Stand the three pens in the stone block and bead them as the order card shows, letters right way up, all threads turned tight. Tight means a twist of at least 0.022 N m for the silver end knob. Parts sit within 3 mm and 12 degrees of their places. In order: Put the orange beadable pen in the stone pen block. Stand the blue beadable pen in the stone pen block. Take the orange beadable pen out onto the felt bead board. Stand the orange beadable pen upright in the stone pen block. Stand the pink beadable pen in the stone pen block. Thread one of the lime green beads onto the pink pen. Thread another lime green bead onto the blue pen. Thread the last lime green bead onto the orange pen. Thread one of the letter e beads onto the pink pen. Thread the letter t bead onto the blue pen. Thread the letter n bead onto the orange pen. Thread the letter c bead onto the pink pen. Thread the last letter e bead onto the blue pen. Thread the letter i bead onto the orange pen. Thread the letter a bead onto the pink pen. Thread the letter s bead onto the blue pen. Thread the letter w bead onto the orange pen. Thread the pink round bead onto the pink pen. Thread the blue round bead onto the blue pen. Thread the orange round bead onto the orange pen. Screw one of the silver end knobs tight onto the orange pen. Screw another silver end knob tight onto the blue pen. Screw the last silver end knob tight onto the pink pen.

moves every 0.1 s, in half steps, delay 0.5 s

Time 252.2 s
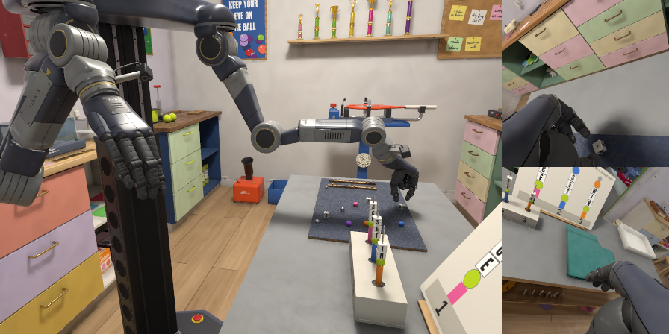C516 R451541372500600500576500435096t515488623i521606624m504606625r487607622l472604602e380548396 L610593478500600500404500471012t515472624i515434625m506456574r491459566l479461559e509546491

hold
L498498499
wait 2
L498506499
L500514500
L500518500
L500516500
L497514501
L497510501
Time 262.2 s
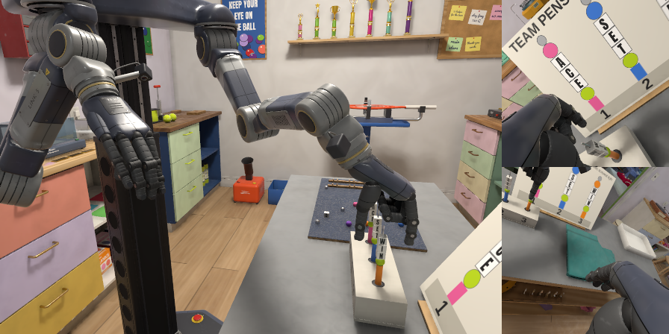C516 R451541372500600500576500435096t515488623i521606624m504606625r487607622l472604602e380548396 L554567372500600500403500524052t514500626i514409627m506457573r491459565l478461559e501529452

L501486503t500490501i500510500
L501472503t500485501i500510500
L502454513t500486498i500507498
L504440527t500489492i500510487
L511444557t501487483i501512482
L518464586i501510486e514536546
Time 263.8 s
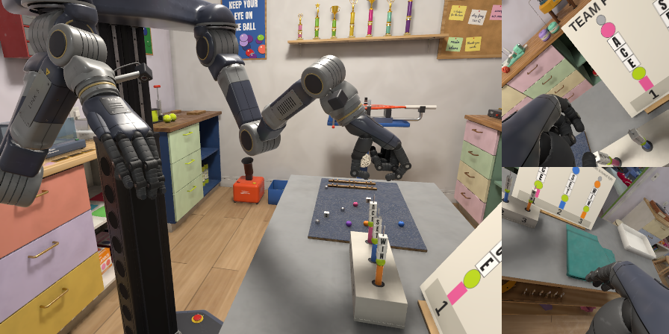C516 R451541372500600500576500435096t515488623i521606624m504606625r487607622l472604602e380548396 L561554406500600499403501522016t517475607i517431608m506457574r491459566l478461559e502544471

L521542599t500499500m500500499
L520546596500498500500r499500499l501500499
L518550595m500500499
L519552593501498498500t501498501i500499500m500500501r500500501l500500501
L518554591501498498500l500500501
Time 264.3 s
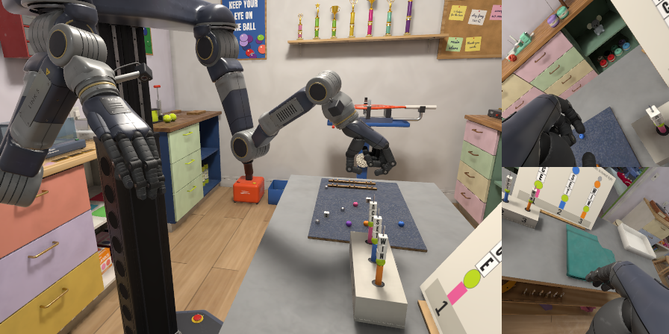C516 R451541372500600500576500435096t515488623i521606624m504606625r487607622l472604602e380548396 L567562434500600500402500521015t517476606i517434608m506457574r491459566l478461559e494552487

L516556590500498500500
L515558583500498500500
L513560570
L509558552
L506550537500498500500
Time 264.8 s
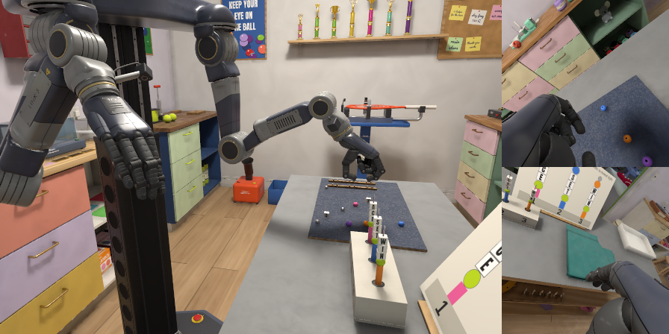C516 R451541372500600500576500435096t515488623i521606624m504606625r487607622l472604602e380548396 L573575461500600500402500519014t517474606i517434608m506457573r490460565l479461559e483556497

L504536522
L501524512
L499514506
L500508504
hold
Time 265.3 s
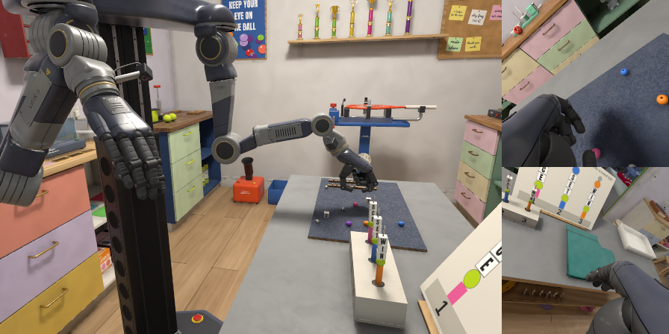C516 R451541372500600500576500435096t515488623i521606624m504606625r487607622l472604602e380548396 L577591481500600500402500518013t518473607i517433608m506457574r490459566l479461560e477557500

hold
hold
hold
hold
L496498498
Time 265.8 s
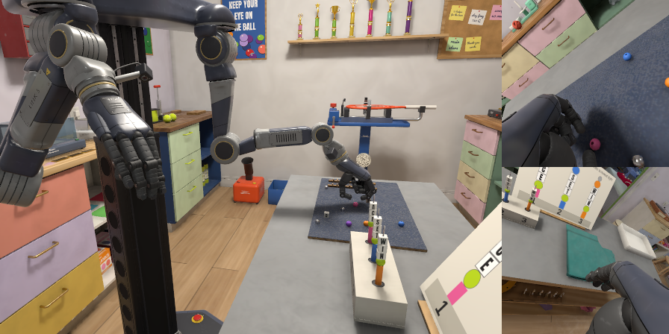C516 R451541372500600500576500435096t515488623i521606624m504606625r487607622l472604602e380548396 L577598484500600500402500518013t518473607i517433608m506457574r490459566l479461560e476557500

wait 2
L500506500
L500514500
L500518500
L500518500
L498516499
L498510499
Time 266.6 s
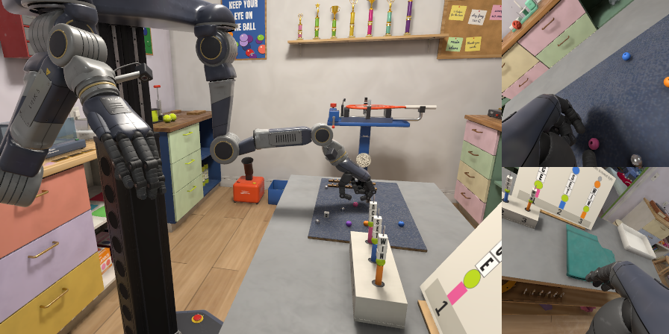C516 R451541372500600500576500435096t515488623i521606624m504606625r487607622l472604602e380548396 L577598484500600500402500518013t518473607i517433608m506457574r490459566l479461560e476557500

L499504502
hold
hold
Lt500496500i500504500
Lt500495500i501505500
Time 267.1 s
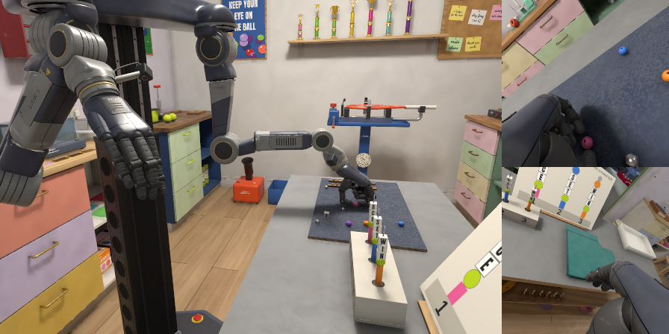C516 R451541372500600500576500435096t515488623i521606624m504606625r487607622l472604602e380548396 L577602484500600500402500518013t518473607i517433608m506457574r490459566l479461560e476557500

Li501505500
Li501505500
Lt500498500i500505500
Li500505500
Lt500501499i500501499
Lt500500498i500501498m500500498r500500498l500500498
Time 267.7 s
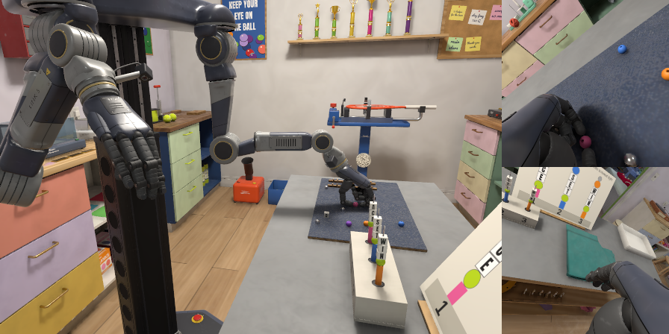C516 R451541372500600500576500435096t515488623i521606624m504606625r487607622l472604602e380548396 L577603484500600500402500518008t518470607i518436608m506457574r490459566l479461560e476557501

Lt500498498i500503498m500500497r500500497
Lt500497499m500500497r500500497l501500497
Lm500500497r500500497l501499498
Lm500500497l500499498
Lr500499498
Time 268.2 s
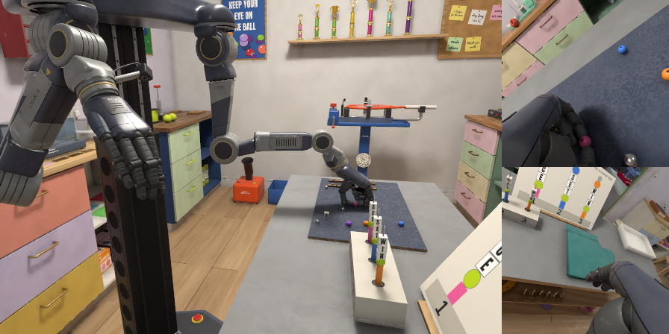C516 R451541372500600500576500435096t515488623i521606624m504606625r487607622l472604602e380548396 L577603484500600500402500518004t517468607i518441608m506457574r490459566l479461560e476557500

hold
L497484501
L498468499
L498448495
L496430487500502500500
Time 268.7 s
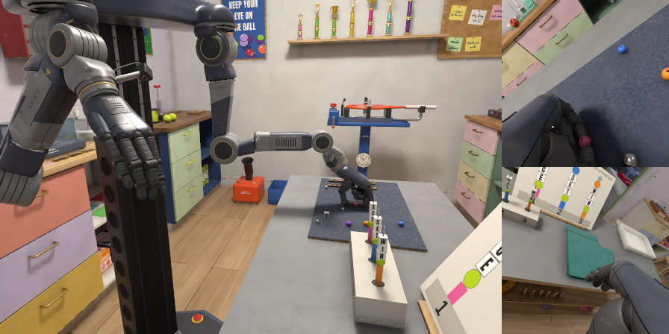C516 R451541372500600500576500435096t515488623i521606624m504606625r487607622l472604602e380548396 L577603484500600500402500518003t517467606i518442608m506457569r490459562l479460556e476557501

L489422465
L485420442500502500500
L483424428500502500500
L480432422500502500500
L480438417500502500500
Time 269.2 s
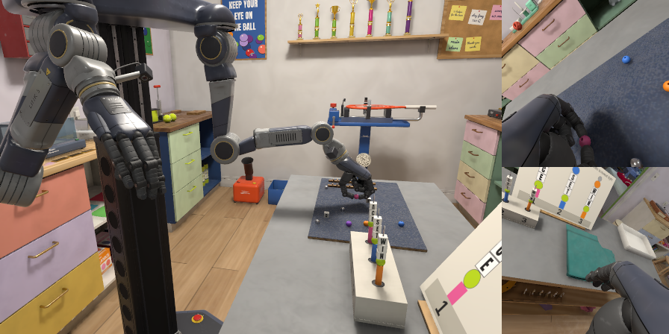C516 R451541372500600500576500435096t515488623i521606624m504606625r487607622l472604602e380548396 L577594483500600500402500518003t517467606i518442608m506457569r490459561l478460555e476557500

L479440415
L477444414499502502500
L477446411499504502500
L478450409
L478454407500502500500
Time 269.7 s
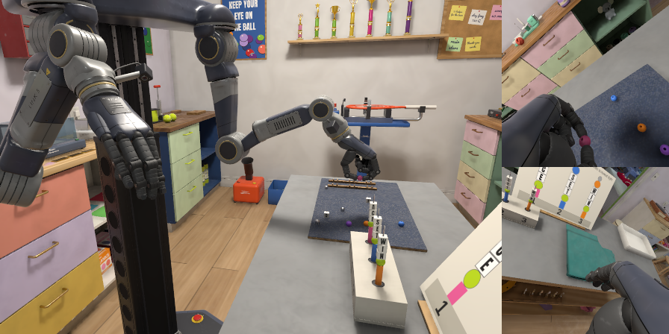C516 R451541372500600500576500435096t515488623i521606624m504606625r487607622l472604602e380548395 L573574465500600500402500520003t517467606i518442608m506457569r490459561l478460555e482556498

L477460407500502500500
L477468407500502500500
L477482411500504500500e528476458
L478496421
L484510440
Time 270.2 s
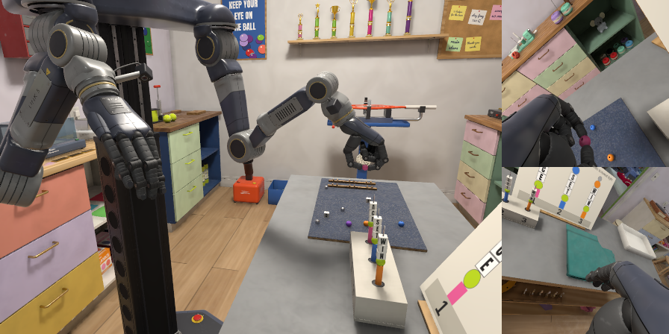C516 R451541372500600500576500435096t515488623i521606624m504606625r487607622l472604602e380548396 L567560440500600500402500521003t517467606i518442608m506457569r490459561l478460555e492553489

L489520456
L492522476
L496516491
L499510497
L500506500
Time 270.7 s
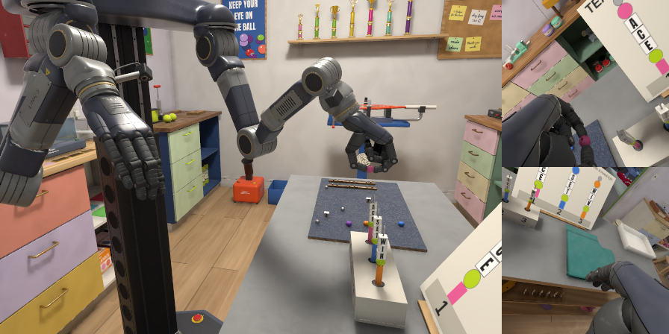C516 R451541372500600500576500435096t515488623i521606624m504606625r487607622l472604602e380548396 L562555416500600501403500524003t517467606i518442608m506457569r490459561l478460555e500547477

hold
hold
hold
hold
hold
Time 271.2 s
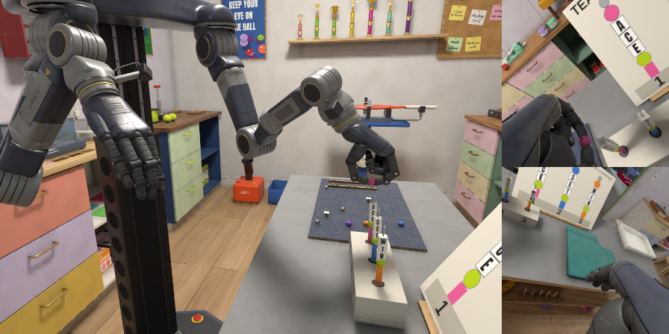C516 R451541372500600500576500435096t515488623i521606624m504606625r487607622l472604602e380548396 L561559410500600500403500524003t517467606i518442608m506457569r490459561l478460555e500546475

L498500504
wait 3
L503502499
L505508496
L505510494
L505512494
L504512497
L500510500
L499508502
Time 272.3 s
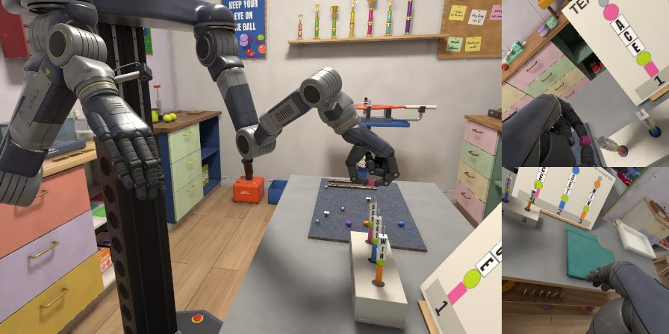C516 R451541372500600500576500435096t515488623i521606624m504606625r487607622l472604602e380548396 L561560410500600500403500524003t517467606i518442608m506457569r490459561l478460555e500547476

L499506502
L499504502
L499502502
hold
hold
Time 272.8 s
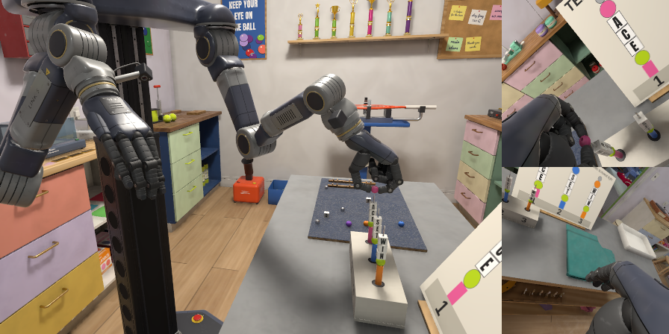C516 R451541372500600500576500435096t515488623i521606624m504606625r487607622l472604602e380548396 L562563409500600500403500524003t517467606i518442608m506457569r490459561l478460555e500546475

L499504502
L499510502
L499512502
L501512503
L500510504
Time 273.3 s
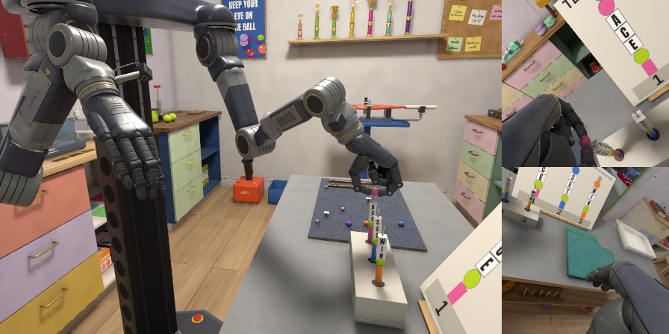C516 R451541372500600500576500435096t515488623i521606624m504606625r487607622l472604602e380548396 L562565408500600500403500524003t517467606i518442608m506457569r490459561l478460555e499547476

L498506504
L499502502
hold
L499500502
hold
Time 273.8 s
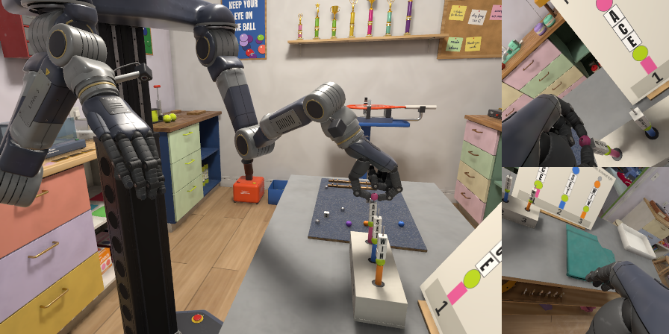C516 R451541372500600500576500435096t515488623i521606624m504606625r487607622l472604602e380548396 L562567409500600500403500524003t517467606i518442608m506457569r490459561l478460555e499547476

hold
Lt500499500i500502499
Lt500500501i500501500
Lt500502500i500499500
Lt500503501i500497500
Lt500504500i499496500
Lt500505500i499493500m500500501r500500501l500500501
Lt500502499m500500503r500500502l500500502
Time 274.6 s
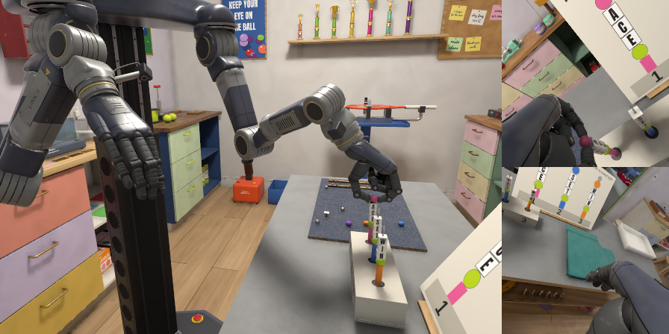C516 R451541372500600500576500435096t515488623i521606624m504606625r487607622l472604602e380548396 L562568409500600500403500524003t517467607i518442608m506457569r490459561l478460555e498548477

Lm500500504l501501503
Lm500500504r500500502
Lr500500502l500500502
Ll500500501
Lr500501502l500500501
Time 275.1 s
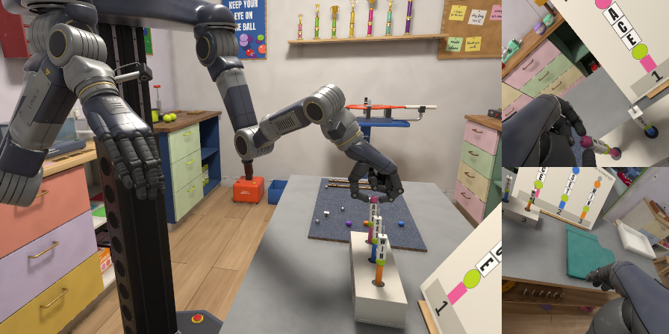C516 R451541372500600500576500435096t515488623i521606624m504606625r487607622l472604602e380548396 L562568409500600500403500524011t517472607i518436608m506457569r490459561l478460556e498548477

hold
hold
L499492502
L499478502
L500460504
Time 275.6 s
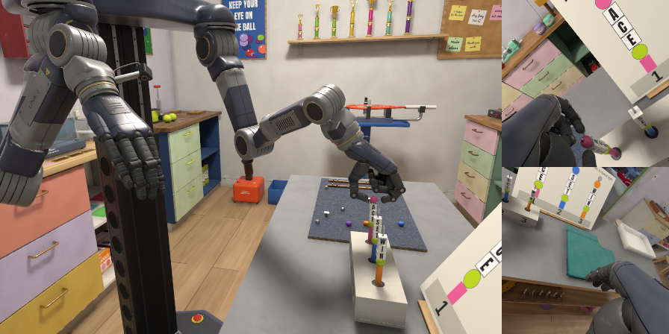C516 R451541372500600500576500435096t515488623i521606624m504606625r487607622l472604602e380548396 L562568409500600500403500524013t517473607i517433608m506457574r490459565l479461559e498548477

L504442509
L519440524
L540456548
L554488565
L559522569
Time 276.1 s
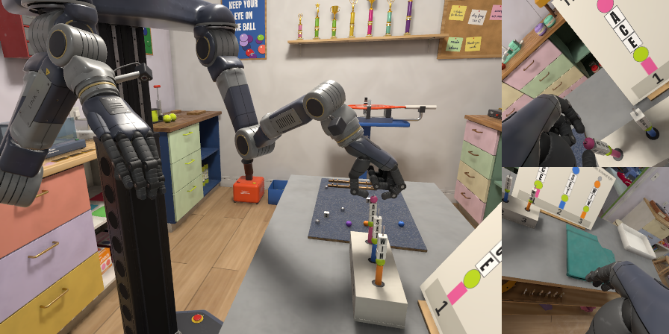C516 R451541372500600500576500435096t515488623i521606624m504606625r487607622l472604602e380548396 L562565409500600500403500524013t517473607i517433608m506457574r491460566l479461560e499547476

L557550568
L553562564
L550566560
L548568559
L546570558
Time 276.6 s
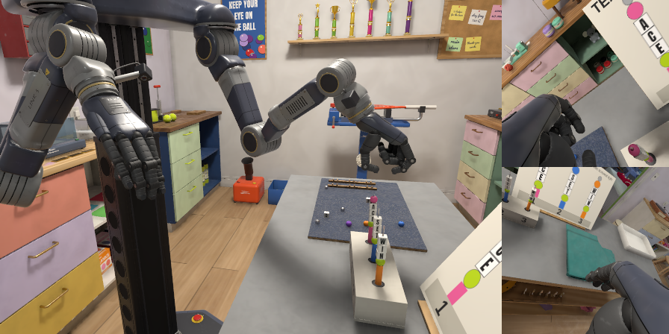C516 R451541372500600500576500435096t515488623i521606624m504606625r487607622l472604602e380548396 L572556419500600500403500524013t517473607i517433608m506457574r491460566l479461560e503545476

L545572555
L541572551
L534566543498498499500
L526558532
L517550523
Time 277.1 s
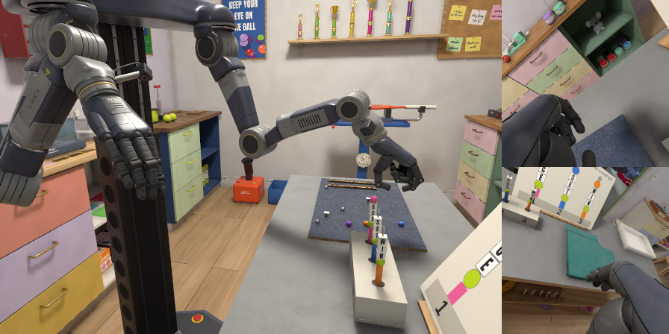C516 R451541372500600500576500435096t515488623i521606624m504606625r487607622l472604602e380548396 L586574436499600500403499524013t517473607i517433608m506457574r491460566l479461560e502549485

L510538515
L506526510
L503514506501500498500
L501506503
hold
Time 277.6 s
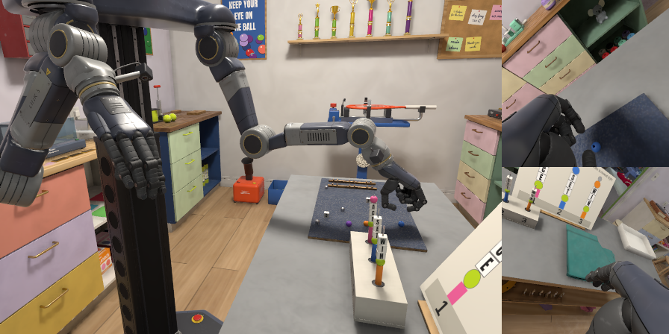C516 R451541372500600500576500435096t515488623i521606624m504606625r487607622l472604602e380548396 L596592447499600500403499523013t517473607i517433608m506457574r491460566l479461560e502550489

L497500501
hold
hold
hold
hold
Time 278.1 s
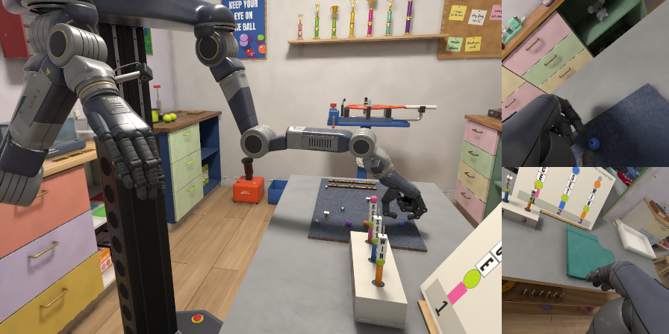C516 R451541372500600500576500435096t515488623i521606624m504606625r487607622l472604602e380548396 L598598449500600500403500523013t517473607i517433608m506457574r491460566l479461560e502550490

L500504500
L501512498
L500516500
L498518499
L497514501
L499510502
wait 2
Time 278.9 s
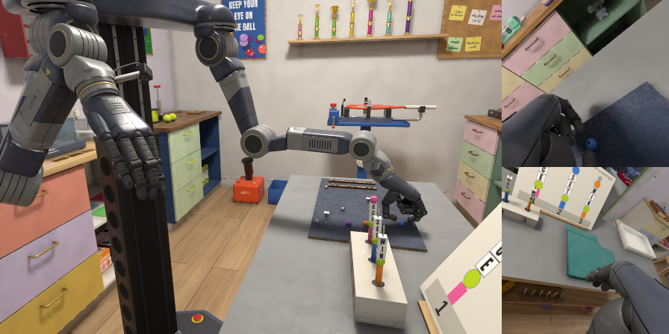C516 R451541372500600500576500435096t515488623i521606624m504606625r487607622l472604602e380548396 L598600449500600500403500523013t517473607i517433608m506457574r491460566l479461560e502550490

Lt500496500i500504500
Lt500495500i501505500
Li501505500
Li501505500
Lt500499500i500505500
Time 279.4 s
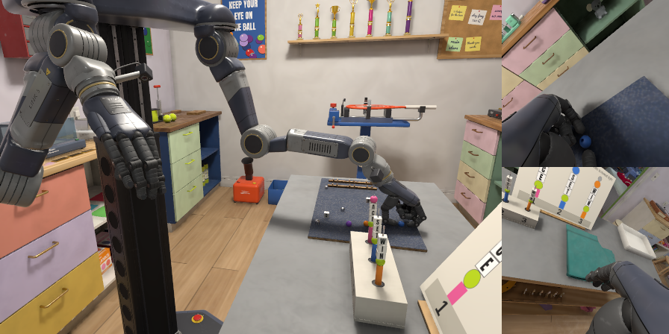C516 R451541372500600500576500435096t515488623i521606624m504606625r487607622l472604602e380548396 L598603449500600500403500523013t517473607i517433608m506457574r491460566l479461560e502550490

Lt500498500i500505500
Lt500501499i500501499
Lt500499498i500502498m500500499r500500498l500500498
Lm500500497r500500497
Lt500497499i500503499l501500497
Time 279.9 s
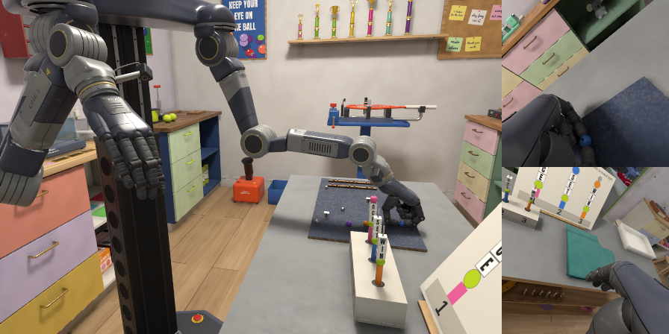C516 R451541372500600500576500435096t515488623i521606624m504606625r487607622l472604602e380548396 L598603449500600500403500523004t517468607i518440608m506457574r491460566l479461560e502550490

Lm500500497r499500498
Lm500500497r499499498l500499498
hold
L497496501r500499499
L499484502
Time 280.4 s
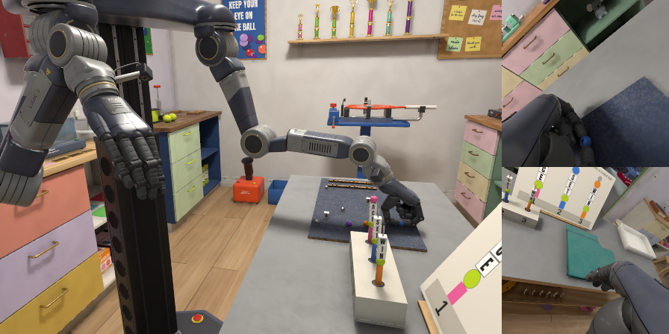C516 R451541372500600500576500435096t515488623i521606624m504606625r487607622l472604602e380548396 L598603449500600500403500523003t517467606i518442607m507457572r491460563l479461558e502550490

L498468499
L495448497
L489432492
L473424479
L457420466
L444424455
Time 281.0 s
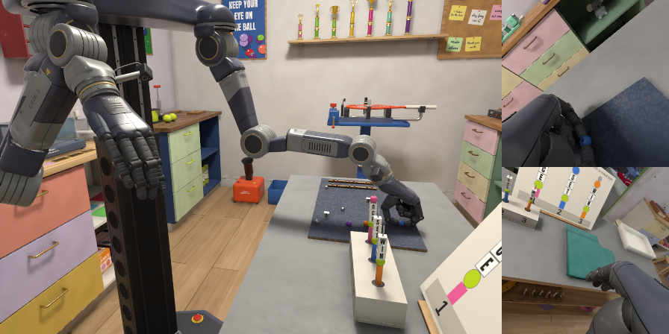C516 R451541372500600500576500435096t515488623i521606624m504606625r487607622l472604602e380548396 L598601449500600500403500523003t517467606i518442608m507457568r490459561l478460555e502550490

L438432450
L435438448
L432440444
L432442440
L433446438e509490475
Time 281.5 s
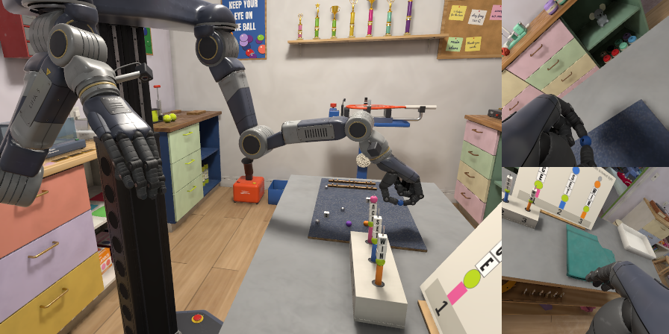C516 R451541372500600500576500435096t515488623i521606624m504606625r487607622l472604602e380548396 L592583444501600500403501523003t517467606i518442608m507457568r490459561l478460555e501550488

L435450434
L440452430
L446460422
L456470416
L471484417499502502500
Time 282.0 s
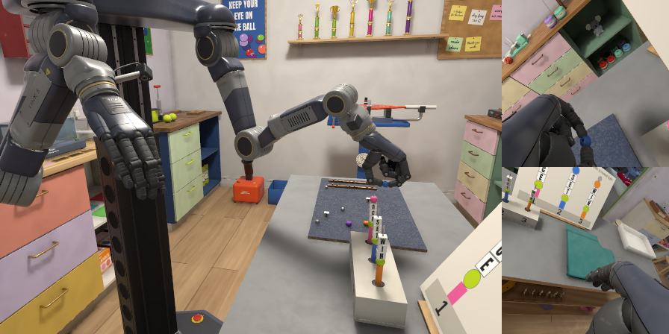C516 R451541372500600500576500435096t515488623i521606624m504606625r487607622l472604602e380548395 L575566429501600500403501523003t517467606i518442608m507457568r490459561l478460555e498550484

L484496424
L489510440
L491520457
L494522477
L497516494
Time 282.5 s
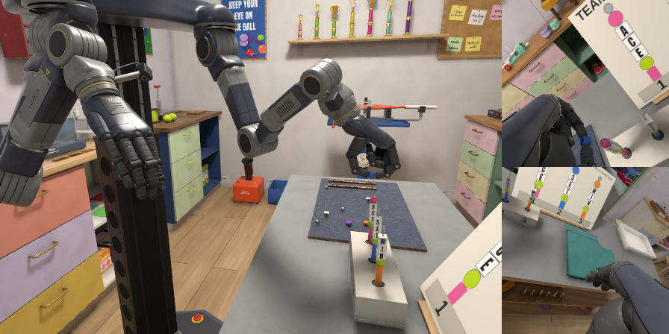C516 R451541372500600500576500435096t515488623i521606624m504606625r487607622l472604602e380548395 L560555408500600500403500523003t517467606i518442608m507457568r490459561l478460555e501545473

L497510501
L497506501t501500500
hold
hold
hold
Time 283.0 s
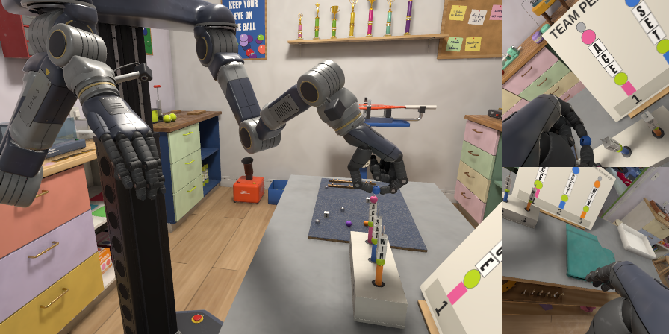C516 R451541372500600500576500435096t515488623i521606624m504606625r487607622l472604602e380548396 L557558393500600500403500524003t517467606i518442608m507457568r490459561l478460555e502540465

L502504501
L505508498
L507510495
L507512495
L504512497
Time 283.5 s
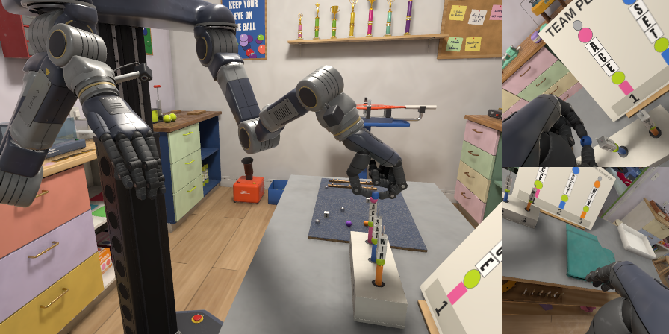C516 R451541372500600500576500435096t515488623i521606624m504606625r487607622l472604602e380548396 L556559392500600500403500524003t518467607i518442608m507457568r490459561l478460555e502540465

L500510500
L499508502
L498506504t499499499
L498504504
hold
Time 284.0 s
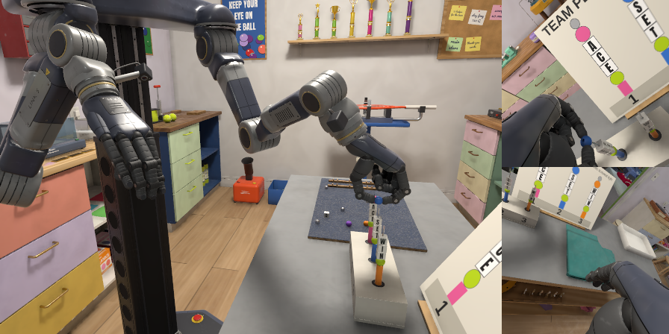C516 R451541372500600500576500435096t515488623i521606624m504606625r487607622l472604602e380548396 L558562391500600500403500524003t518467607i518442608m507457568r490459561l478460555e502540464

hold
hold
L501504503
L501510503
L499512502
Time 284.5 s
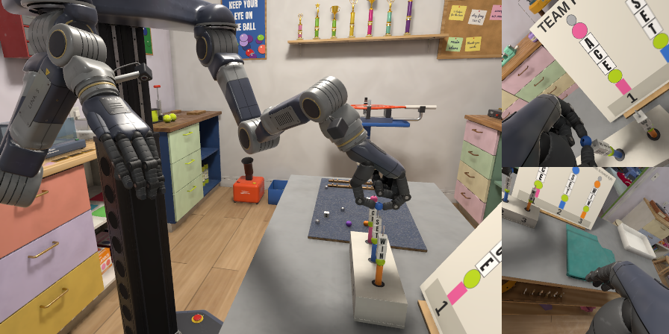C516 R451541372500600500576500435096t515488623i521606624m504606625r487607622l472604602e380548396 L558564391500600500403500524003t518467606i518442608m507457568r490459561l478460555e501540465

L499512502
L499508502
L499504502
L499502502
hold
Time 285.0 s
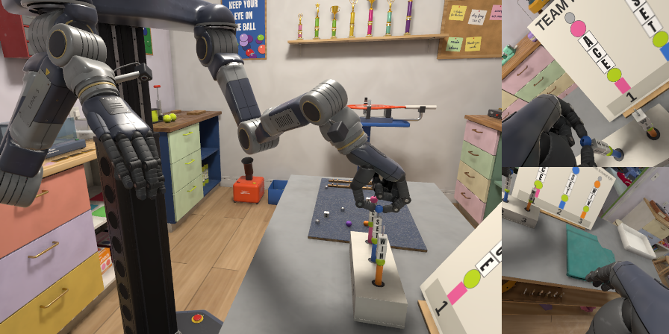C516 R451541372500600500576500435096t515488623i521606624m504606625r487607622l472604602e380548396 L558566391500600500403500524003t518467606i518442608m507457568r490459561l478460555e501540465

hold
hold
Li501502499
Lt501500500i500501500
Lt500502500i500498500
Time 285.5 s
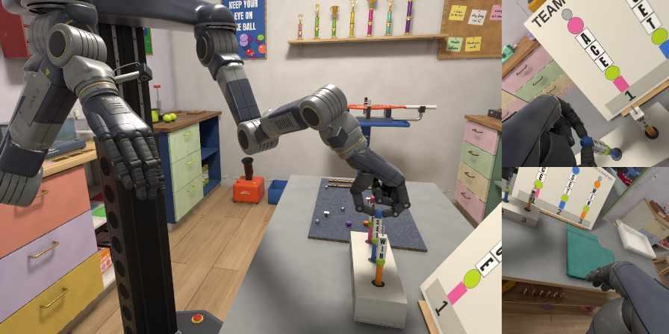C516 R451541372500600500576500435096t515488623i521606624m504606625r487607622l472604602e380548396 L558568390500600500403500524003t518467606i518442608m507457568r490459561l478460555e501541466

Lt500503500i500497500
Lt499505501i499496499
Lt500505500i499494499m500500502r500500501l500500501
Lt500502500i499495500m500500504r500500502l500500502
Lm500500504r500501503
Lm500500503r500501503l500500502
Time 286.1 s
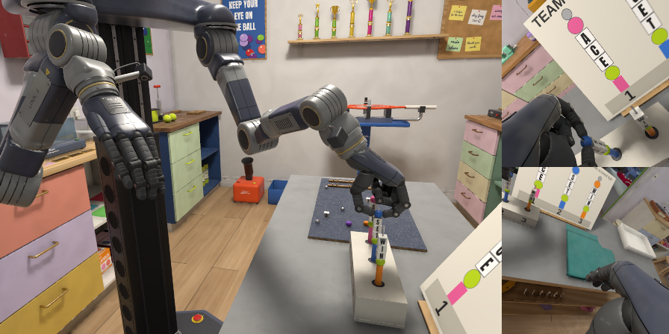C516 R451541372500600500576500435096t515488623i521606624m504606625r487607622l472604602e380548396 L558568390500600500403500524005t518468606i518440608m507457568r490459561l478460555e501541466

Lm500500502r500500502
Lr500500502
hold
L500492504l501501501
L500478504
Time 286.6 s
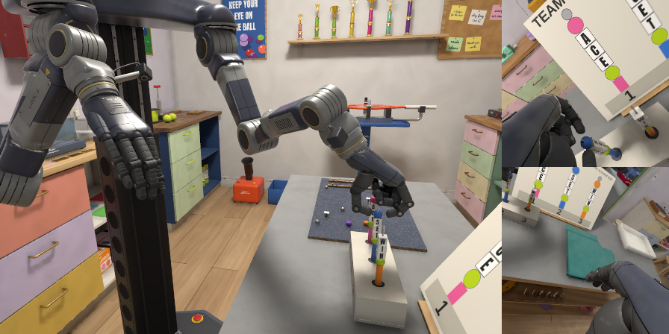C516 R451541372500600500576500435096t515488623i521606624m504606625r487607622l472604602e380548396 L558568390500600500403500524013t518473607i517434608m507457572r490459564l478460557e501541466

L501460507
L502444513
L509442534500502500500
L518452566500504500500
L523470589500506500500
L526492597500508500500
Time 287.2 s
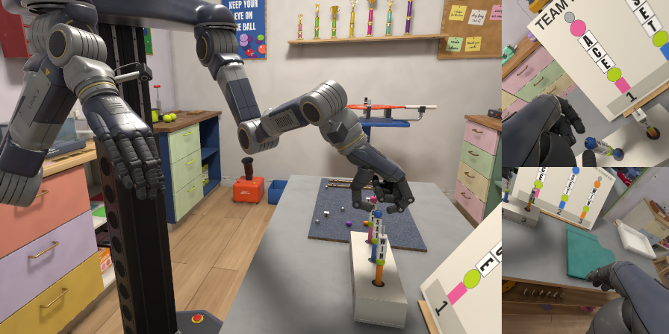C516 R451541372500600500576500435096t515488623i521606624m504606625r487607622l472604602e380548396 L558565391500600500403500524012t518473607i517434608m507457574r490460566l479461559e501541465

L527510600502508501500
L526522597502508501500
L524534592500508500500
L523548586500508500500
L520560578500508500500
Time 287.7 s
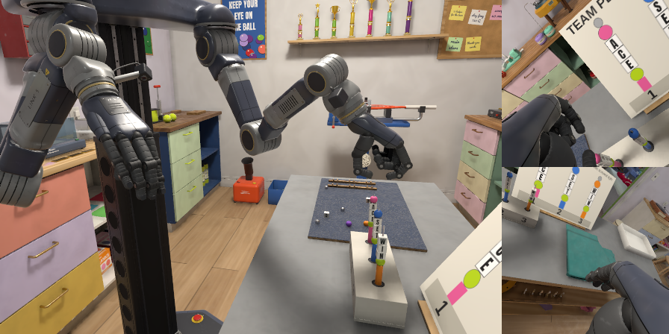C516 R451541372500600500576500435096t515488623i521606624m504606625r487607622l472604602e380548396 L562553406500600499404500527012t518473607i517434608m507457574r490460566l479461559e503542470

L518572568500508500500
L515580558501508498500
L513586552501508498500
L512582547500508500500
L510574541500506500500
